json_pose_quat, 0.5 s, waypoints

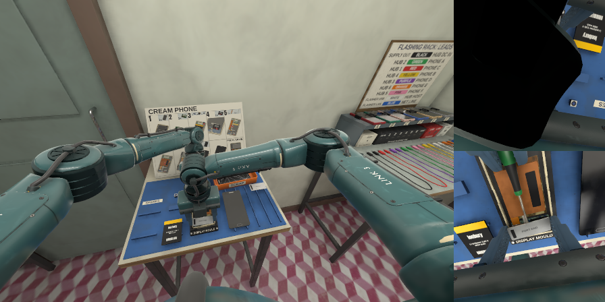R 395 13 26, 0 0 -100, 3 -100 0, 64. L 489 16 38, -43 -2 -91, -2 100 -1, 15. Base. Camera 116 -16 481, 80 -14 -58, -18 -98 0
{"right": {"position": [0.395, 0.013, 0.026], "rotation": [0.000, -1.000, -0.013, 0.001], "gripper": 0.064}, "left": {"position": [0.489, 0.016, 0.038], "rotation": [0.218, 0.010, -0.976, 0.006], "gripper": 0.015}, "base": [0.000, 0.000, 0.000]}

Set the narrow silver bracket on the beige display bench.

{"right": {"position": [0.398, 0.012, 0.029], "rotation": [-0.001, -1.000, -0.012, 0.002], "gripper": 0.062}, "left": {"position": [0.497, 0.016, 0.040], "rotation": [0.214, 0.010, -0.977, 0.007], "gripper": 0.000}}
